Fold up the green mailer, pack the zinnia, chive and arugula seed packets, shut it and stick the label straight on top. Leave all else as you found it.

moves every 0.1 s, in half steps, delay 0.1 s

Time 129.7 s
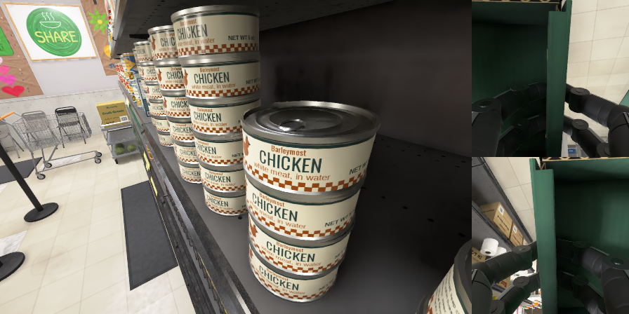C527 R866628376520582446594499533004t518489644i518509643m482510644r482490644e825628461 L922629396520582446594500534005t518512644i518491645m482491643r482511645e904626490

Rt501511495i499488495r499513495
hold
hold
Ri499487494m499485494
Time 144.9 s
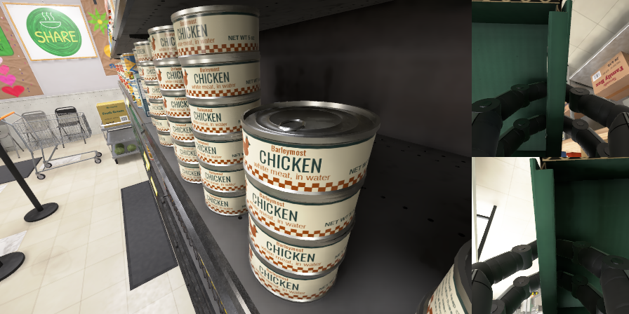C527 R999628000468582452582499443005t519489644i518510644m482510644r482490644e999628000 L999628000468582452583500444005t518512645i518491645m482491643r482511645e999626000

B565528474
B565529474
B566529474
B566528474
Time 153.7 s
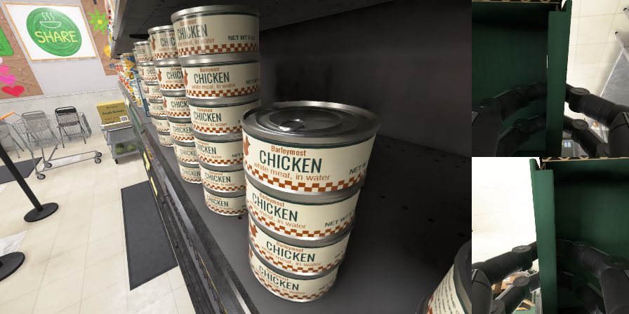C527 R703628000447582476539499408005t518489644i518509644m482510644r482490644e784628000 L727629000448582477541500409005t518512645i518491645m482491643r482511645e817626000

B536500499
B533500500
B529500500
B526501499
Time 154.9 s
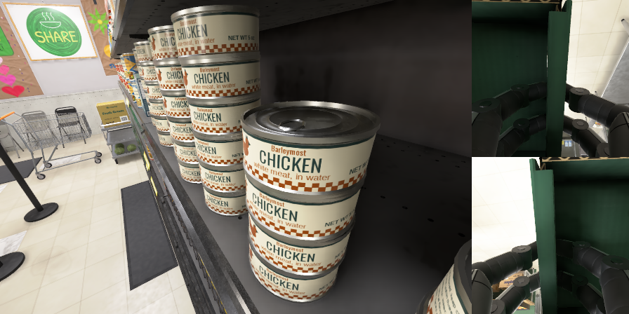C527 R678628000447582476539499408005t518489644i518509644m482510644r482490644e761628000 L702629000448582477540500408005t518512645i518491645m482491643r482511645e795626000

B506500494
B510500490
B515499485
B519499481
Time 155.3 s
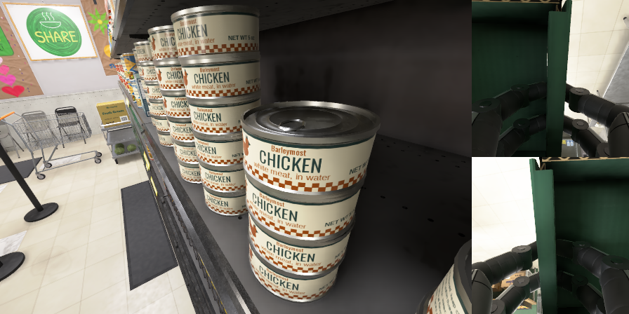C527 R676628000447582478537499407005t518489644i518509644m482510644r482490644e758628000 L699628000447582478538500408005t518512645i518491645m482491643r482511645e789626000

B523499477
B526499473
B530498470
B533498466
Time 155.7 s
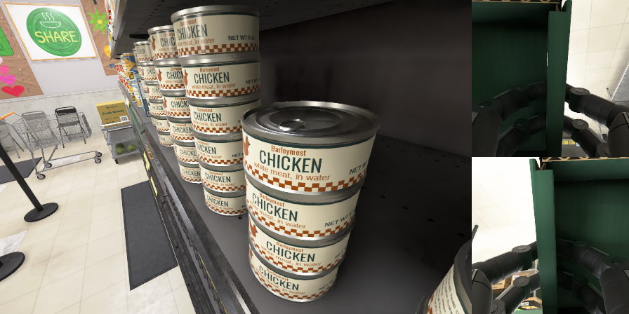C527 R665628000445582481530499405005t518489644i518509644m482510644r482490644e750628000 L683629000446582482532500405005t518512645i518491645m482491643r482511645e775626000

B537498463
B540498459
B543497456
B546497453
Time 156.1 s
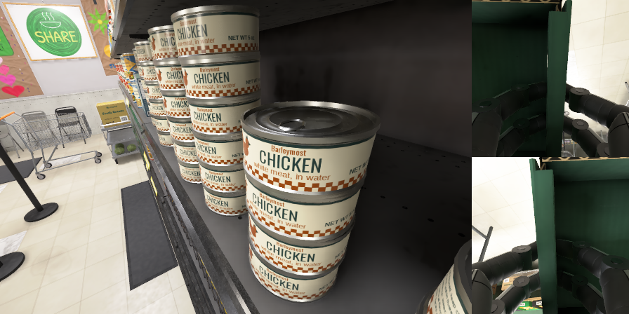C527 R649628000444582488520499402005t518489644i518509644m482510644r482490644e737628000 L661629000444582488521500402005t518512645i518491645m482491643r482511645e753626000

B549496450
B551496447
B553496445
B555496443
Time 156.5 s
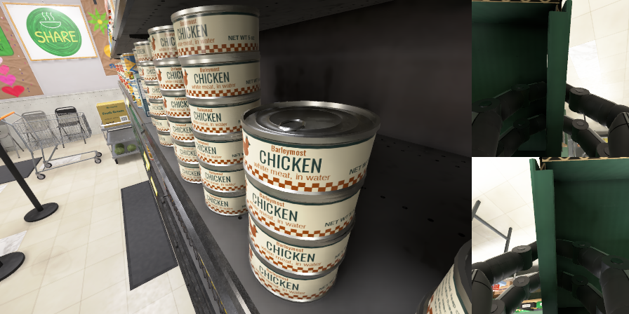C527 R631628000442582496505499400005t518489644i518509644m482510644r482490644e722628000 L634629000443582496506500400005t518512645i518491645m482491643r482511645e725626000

Rt501509496 B558495441
B559495440
B560495439
B561495437
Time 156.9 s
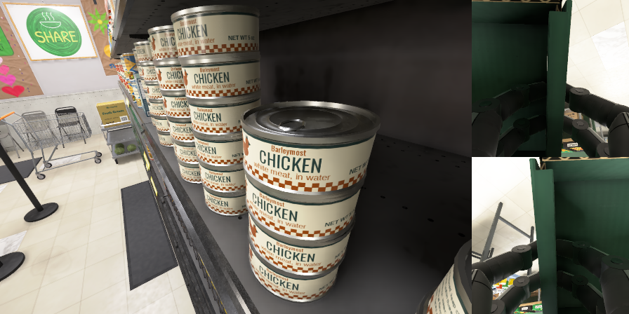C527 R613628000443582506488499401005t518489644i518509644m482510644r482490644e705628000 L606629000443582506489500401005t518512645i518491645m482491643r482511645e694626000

B562495436
B563495436
B563495436
B563495435
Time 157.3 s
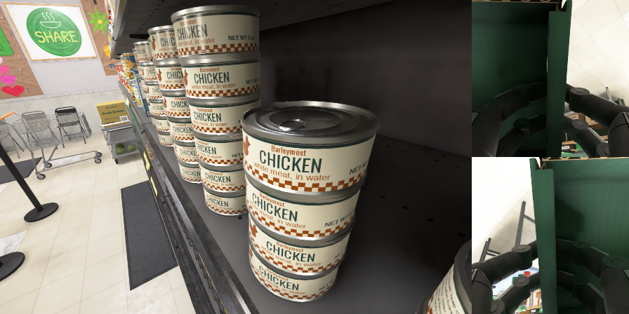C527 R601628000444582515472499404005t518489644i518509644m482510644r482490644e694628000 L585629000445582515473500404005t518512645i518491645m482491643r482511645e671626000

B562495435
B562495436
B561495437
B561495438
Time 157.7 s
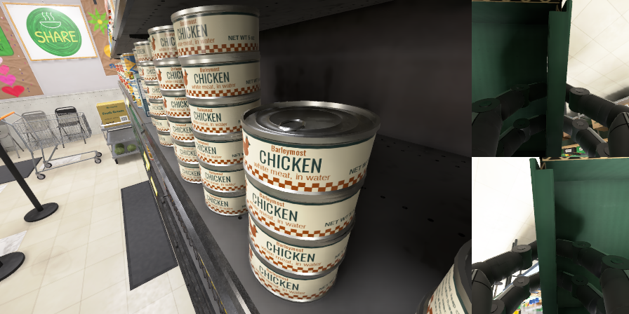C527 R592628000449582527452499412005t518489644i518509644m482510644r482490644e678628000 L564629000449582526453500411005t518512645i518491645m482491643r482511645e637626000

B560495439
B558495441
B556495443
B554496445
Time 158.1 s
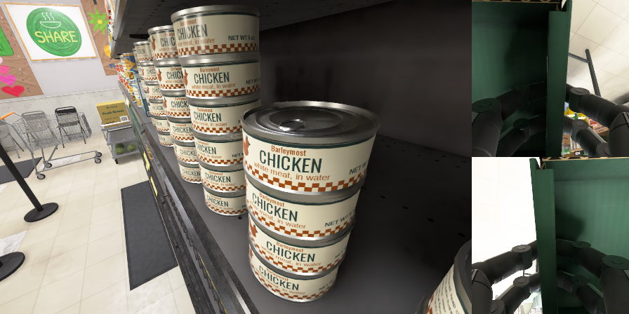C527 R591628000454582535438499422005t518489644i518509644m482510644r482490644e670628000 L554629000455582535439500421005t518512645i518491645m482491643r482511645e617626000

B552496447
Lt500492497 B549497449
B546497452
B544497455
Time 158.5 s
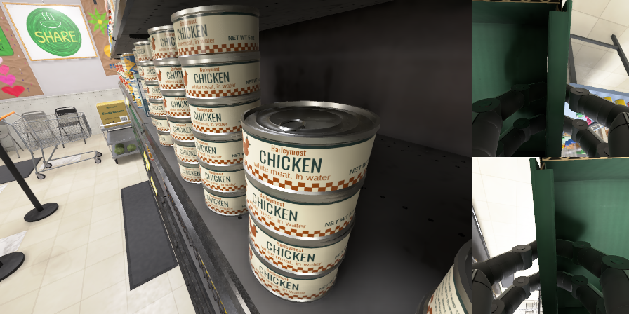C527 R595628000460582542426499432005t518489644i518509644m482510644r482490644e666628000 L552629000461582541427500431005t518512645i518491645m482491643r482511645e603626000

B541497458
B538498461
B534498465
B531498469
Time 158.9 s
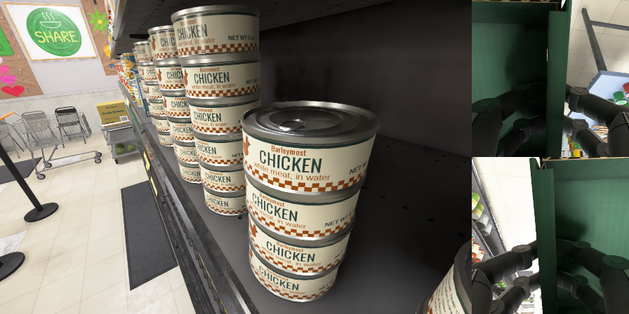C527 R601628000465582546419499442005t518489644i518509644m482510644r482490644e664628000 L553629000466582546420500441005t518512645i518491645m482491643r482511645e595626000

B527498472
B523499476
B519499480
B516500484
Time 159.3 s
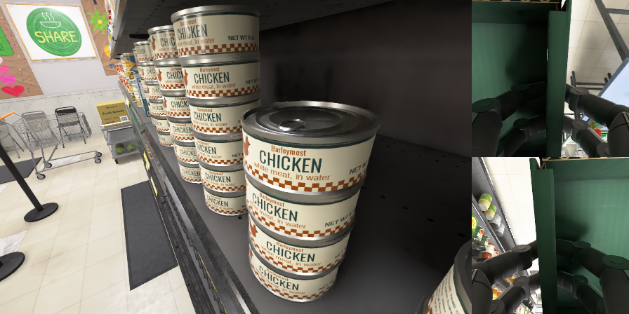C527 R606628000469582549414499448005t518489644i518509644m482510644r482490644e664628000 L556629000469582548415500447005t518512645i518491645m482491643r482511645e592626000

B512500488
B508500492
hold
hold
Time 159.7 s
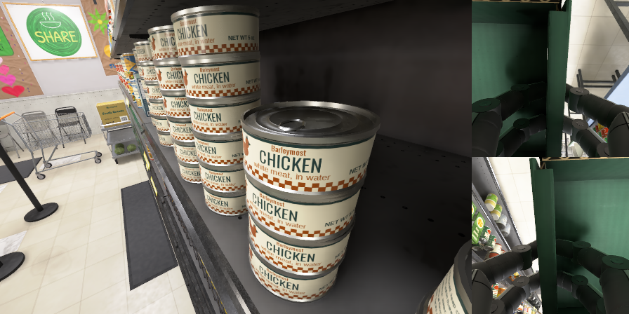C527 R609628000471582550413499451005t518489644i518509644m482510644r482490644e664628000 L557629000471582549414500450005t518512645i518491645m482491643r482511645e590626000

hold
B501500500
B505500498
B511500497
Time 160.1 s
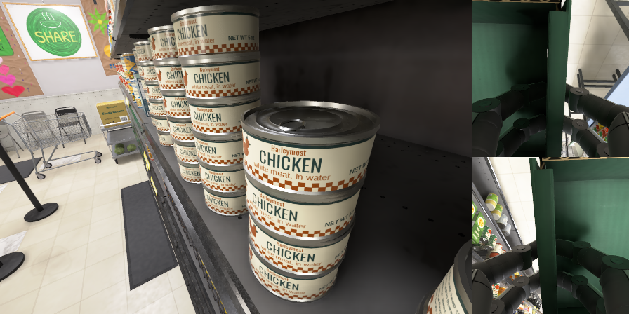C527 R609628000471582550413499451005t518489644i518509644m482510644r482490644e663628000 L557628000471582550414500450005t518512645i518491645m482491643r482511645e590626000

B517500495
B524501494
B530501492
B535501491
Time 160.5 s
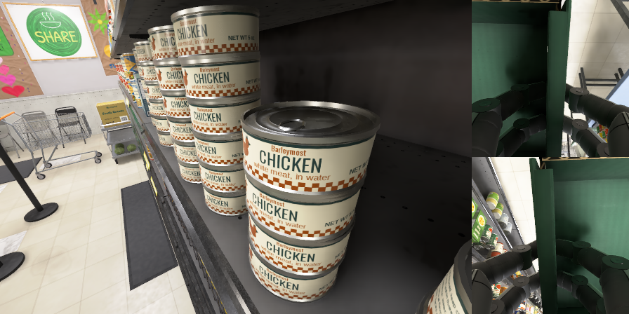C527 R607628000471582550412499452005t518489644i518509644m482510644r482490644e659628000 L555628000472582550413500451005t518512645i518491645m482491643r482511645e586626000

B540500490
B544501489
B549501487
B552501486
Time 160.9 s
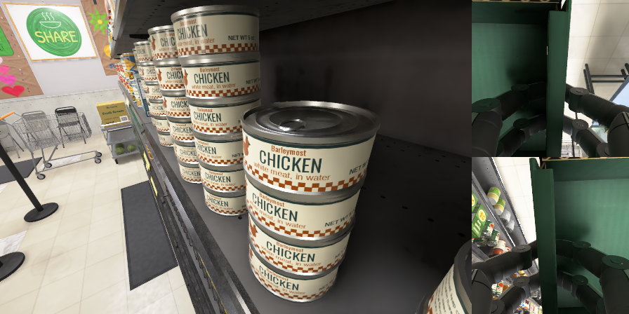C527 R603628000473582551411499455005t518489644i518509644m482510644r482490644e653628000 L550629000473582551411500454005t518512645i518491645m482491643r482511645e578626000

B555500485
B557500485
B559501484
B560501484
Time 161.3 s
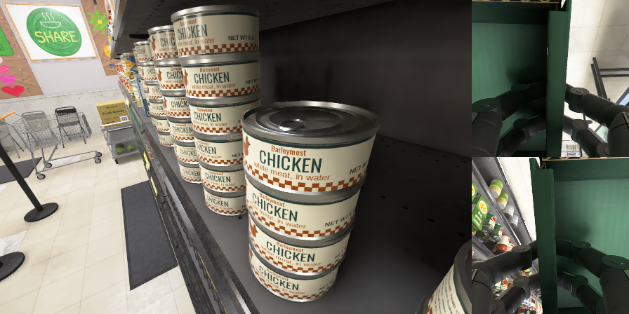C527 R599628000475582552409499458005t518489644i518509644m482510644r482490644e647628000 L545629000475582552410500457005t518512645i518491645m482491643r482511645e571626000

B560501484
B560501485
B559501485
B557500485
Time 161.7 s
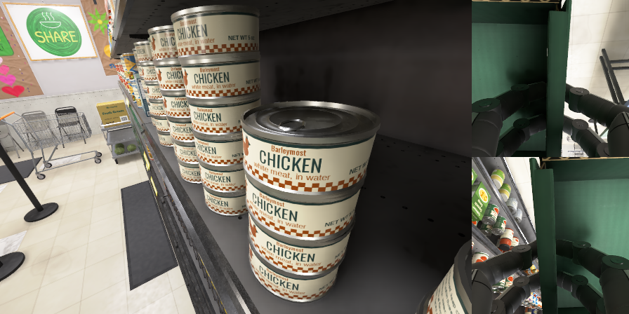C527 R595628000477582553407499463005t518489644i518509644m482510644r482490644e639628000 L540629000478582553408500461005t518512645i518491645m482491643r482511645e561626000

B554500485
B550501486
B547501488
B543501489
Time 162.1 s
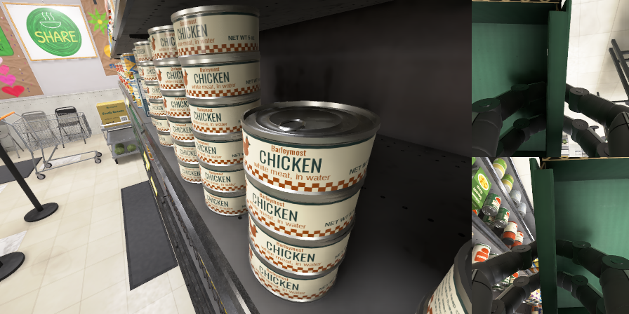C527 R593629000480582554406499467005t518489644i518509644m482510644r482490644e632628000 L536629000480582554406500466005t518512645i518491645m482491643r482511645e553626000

B538500490
B532500491
B527500493
B521501495
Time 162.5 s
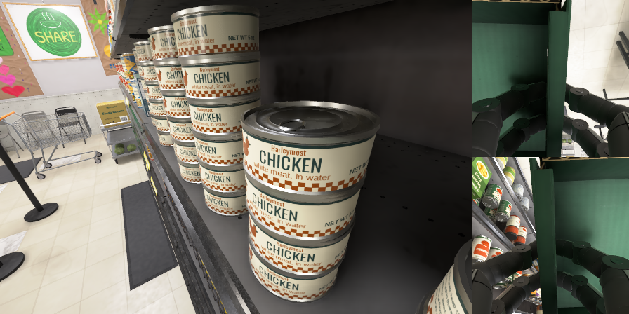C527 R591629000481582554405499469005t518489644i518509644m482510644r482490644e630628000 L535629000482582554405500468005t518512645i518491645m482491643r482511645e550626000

B514501496
B508500498
hold
hold
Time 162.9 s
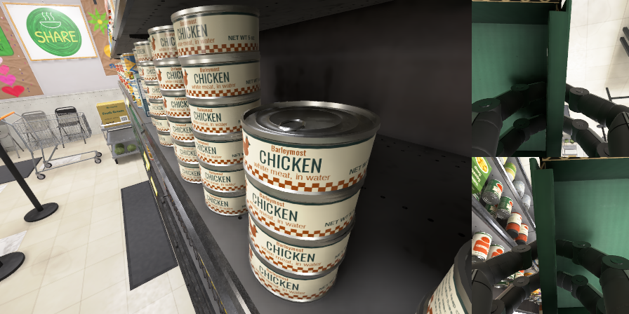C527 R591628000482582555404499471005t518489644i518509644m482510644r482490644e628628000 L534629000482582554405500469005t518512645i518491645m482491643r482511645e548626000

hold
hold
hold
hold
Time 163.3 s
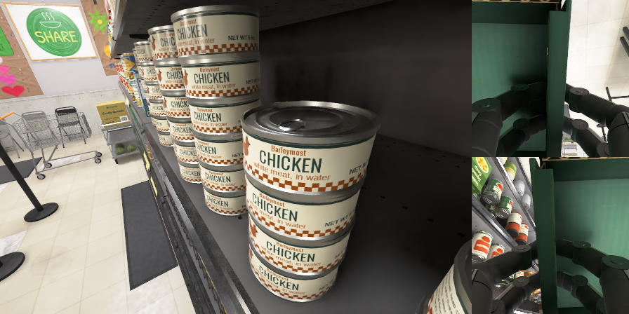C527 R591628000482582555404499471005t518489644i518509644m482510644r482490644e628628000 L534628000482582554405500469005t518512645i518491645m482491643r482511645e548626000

B501500500
B503501500
B506501500
B508502500
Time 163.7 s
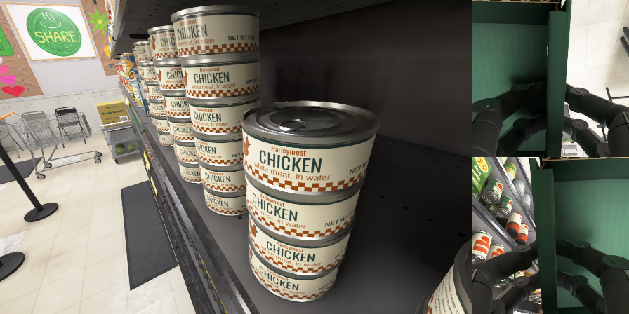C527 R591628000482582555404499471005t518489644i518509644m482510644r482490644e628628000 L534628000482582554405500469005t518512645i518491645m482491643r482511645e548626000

B511503500
B513504500
B516504500
B518504500
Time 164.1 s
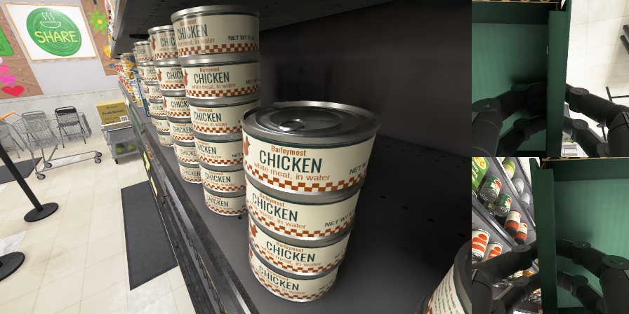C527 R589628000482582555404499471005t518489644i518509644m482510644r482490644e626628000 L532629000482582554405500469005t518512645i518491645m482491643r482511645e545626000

B520504500
B522505500
B525506500
B528507500
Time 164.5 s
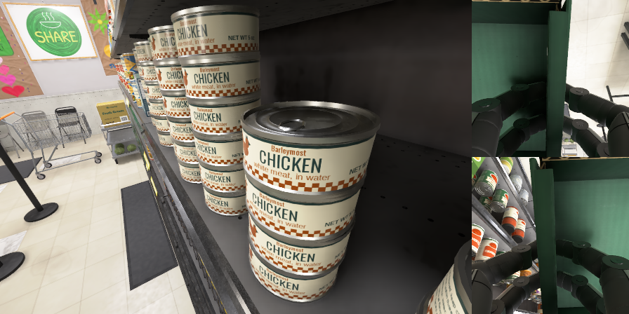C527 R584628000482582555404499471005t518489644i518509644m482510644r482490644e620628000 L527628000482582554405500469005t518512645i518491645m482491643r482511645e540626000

B530507500
B531508500
B534508499
B536509499
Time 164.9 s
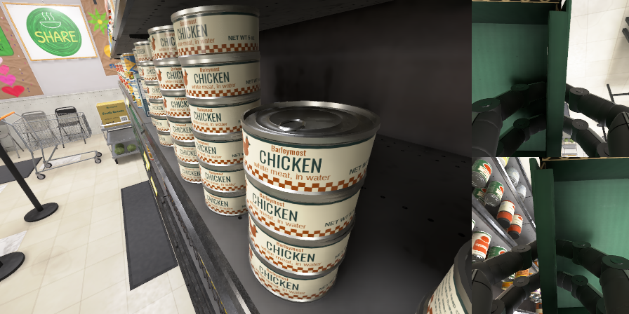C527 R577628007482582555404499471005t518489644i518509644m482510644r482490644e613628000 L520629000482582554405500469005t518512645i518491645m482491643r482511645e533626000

B538509500
B540510500
B542510500
B544510500
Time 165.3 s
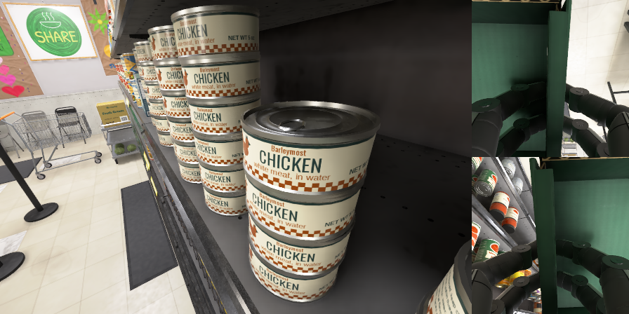C527 R568628021482582555404499471005t518489644i518509644m482510644r482490644e604628000 L512628003482582554405500469005t518512645i518491645m482491643r482511645e524626000

B545511500
B547511500
B549512499
B551512500
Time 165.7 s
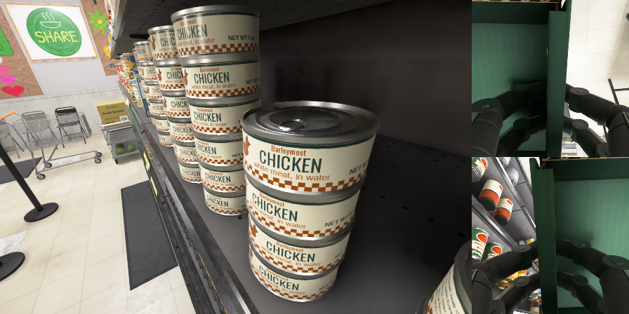C527 R558628038482582555404499471005t518489644i518509644m482510644r482490644e594628000 L501629020482582554405500469005t518512645i518491645m482491643r482511645e513626000

B552513500
B554513500
B556513499
B557513500
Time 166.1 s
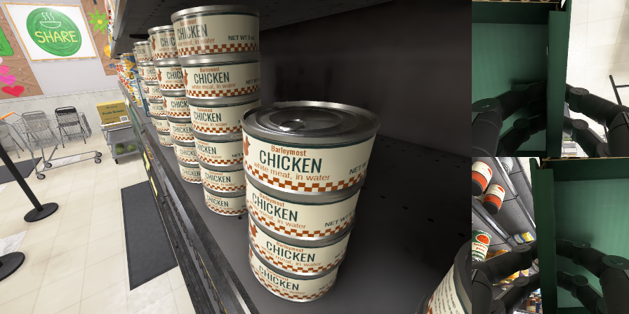C527 R547628058482582555404499471005t518489644i518509644m482510644r482490644e582628000 L490629040482582554405500470005t518512645i518491645m482491643r482511645e501626000

B557514500
B558514500
B560514499
B561515500
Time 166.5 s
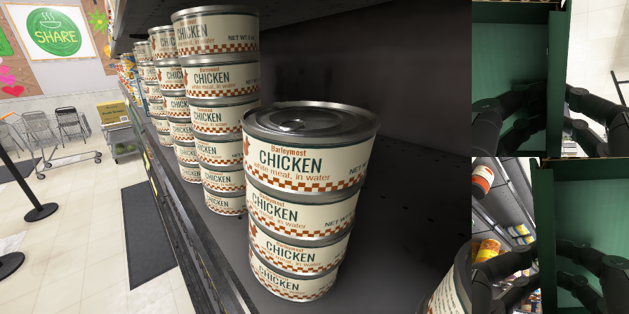C527 R534628079482582555404499471005t518489644i518509644m482510644r482490644e569628000 L477629061482582555405500470005t518512645i518491645m482491643r482511645e489626000

B562515500
B563515500
B563515499
B564515499
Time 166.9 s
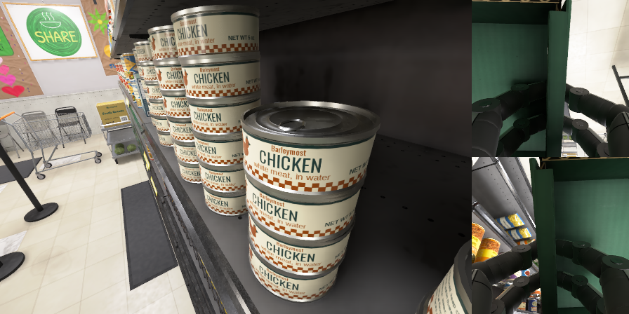C527 R520628102482582555404499471005t518489644i518509644m482510644r482490644e555628018 L463629085482582554405500470005t518512645i518491645m482491643r482511645e475626000

B564515500
B565516500
B565516500
Rt499510495i501488494m501484492r501513494 B565516499
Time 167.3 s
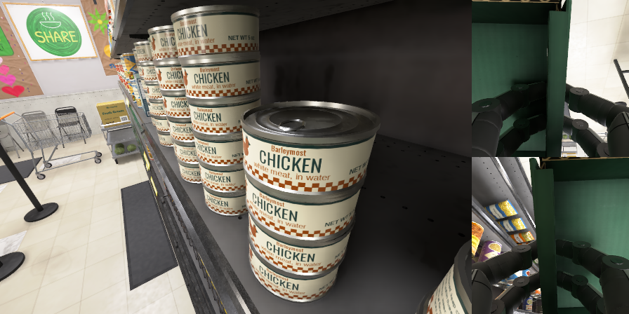C527 R506628126482582555404499471005t518489644i518509644m482510644r482490644e541628042 L449628108482582555405500470005t518512645i518491645m482491643r482511645e460626017

B565515500
B566516500
B566516500
B565516499
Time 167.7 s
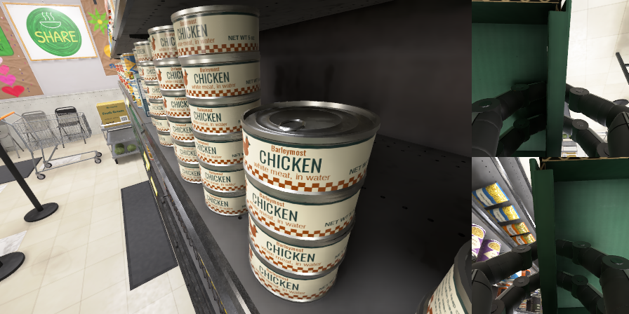C527 R492628150482582555404499471005t518489644i518509644m482510644r482490644e526628066 L435628133482582555405500470005t518512645i518491645m482491643r482511645e446626042

B565515499
B565515500
B564515500
B563515500
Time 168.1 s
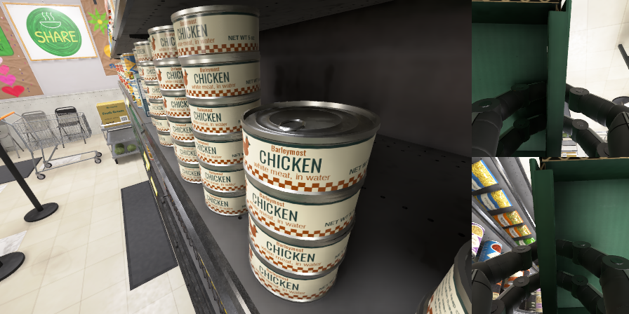C527 R478628174482582555404499471005t518489644i518509644m482510644r482490644e512628090 L421629157483582555405500470005t518512645i518491645m482491643r482511645e432626066

B563515500
B563515500
B562515499
B560515499
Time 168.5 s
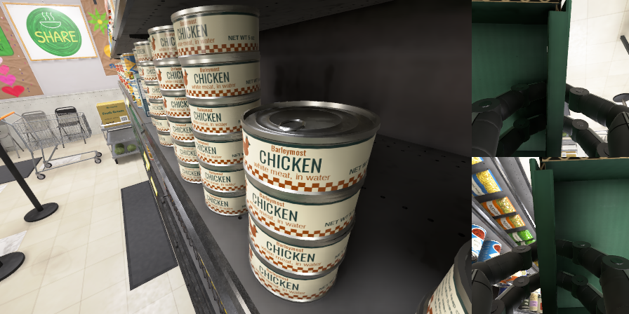C527 R464628198482582555404499471005t518489644i518509644m482510644r482490644e499628114 L407628180483582555405500470005t518512645i518491645m482491643r482511645e418626089

B559515500
B559514500
B558513500
B556513500
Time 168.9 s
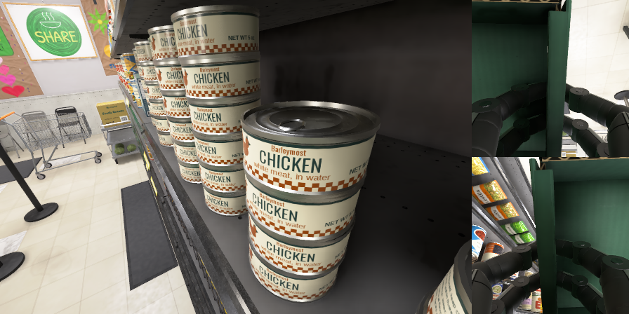C527 R452628217482582555404499471005t518489644i518509644m482510644r482490644e489628130 L395629199483582555405500470005t518512645i518491645m482491643r482511645e408626105

B555513500
B554513499
B552513499
B550513500
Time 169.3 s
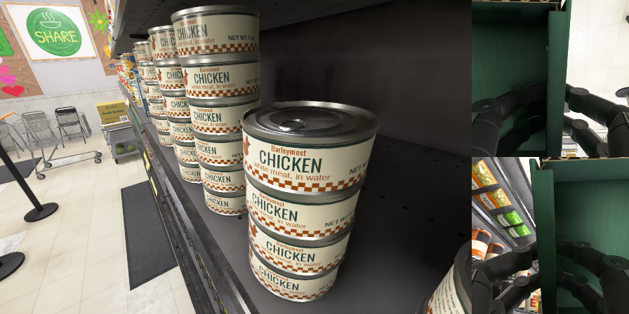C527 R440628238483582555404499472005t518489644i518509644m482510644r482490644e477628151 L383629220483582555405500470005t518512645i518491645m482491643r482511645e396626126

B549512500
B547511500
B545511500
B544510500
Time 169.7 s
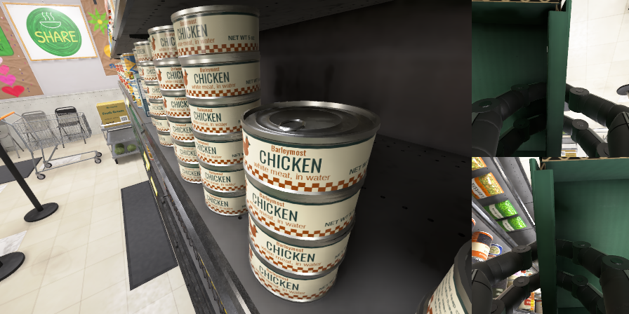C527 R428628258483582555404499472005t518489644i518509644m482510644r482490644e463628173 L371629240483582555405500470005t518512645i518491645m482491643r482511645e383626148

B542510500
B540509500
B538509500
B536509499
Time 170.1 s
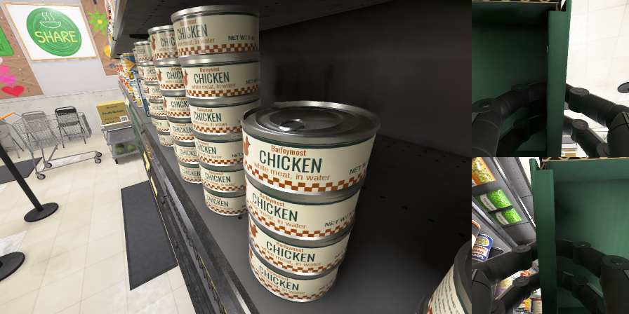C527 R420628272483582555404499472005t518489644i518509644m482510644r482490644e457628184 L363629254483582555405500470005t518512645i518491645m482491643r482511645e376626160

B533508499
B531508500
B529507500
Lt500492496r500488495 B527507500
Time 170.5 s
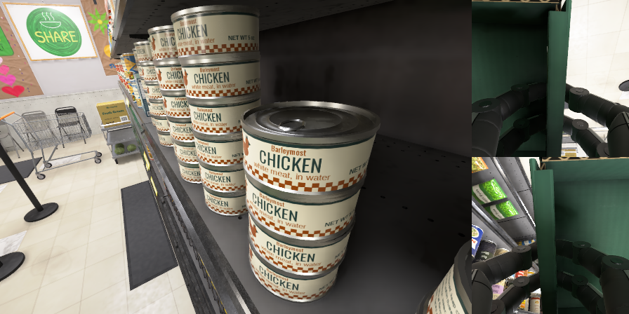C527 R412628285483582555404499472005t518489644i518509644m482510644r482490644e447628200 L355629268483582555404500470005t518512645i518491645m482491643r482511645e367626175

B525506500
B523505500
B520504500
B517504500
